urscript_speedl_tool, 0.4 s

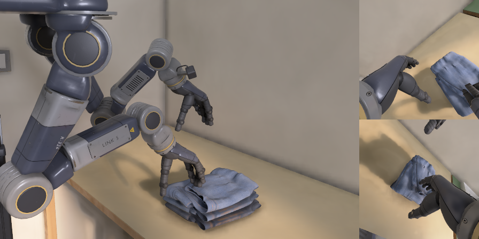R 3 428 988, 2 100 1, 77 -2 64, 90, tips 15 -3 125, 21 104 125, 4 100 126, -12 97 122, -27 96 107. L 47 300 1139, 0 100 0, -80 0 -60, 96, tips 15 12 123, 21 -106 124, 4 -106 125, -12 -107 121, -28 -105 102. Base. Camera 533, 0 24 97, 100 -1 0

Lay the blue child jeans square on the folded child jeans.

speedl(in_tool([-0.030, 0.002, -0.094, -0.06, 0.00, 0.02]), a=5) # right
rq_move(0) # right
set_thumb([0.000, -0.005, -0.002]) # right
set_index([-0.002, -0.003, 0.001]) # right
set_middle([-0.001, -0.012, 0.004]) # right
set_ring([0.000, 0.008, 0.000]) # right
set_little([-0.004, 0.011, -0.008]) # right
speedl(in_tool([0.000, 0.000, 0.000, 0.00, 0.00, 0.00]), a=5) # left
rq_move(0) # left
set_thumb([0.000, 0.000, 0.000]) # left
set_index([0.000, 0.000, 0.000]) # left
set_middle([0.000, 0.000, 0.000]) # left
set_ring([0.000, 0.000, 0.000]) # left
set_little([0.000, 0.000, 0.000]) # left
set_base([0.000, 0.000, 0.000])
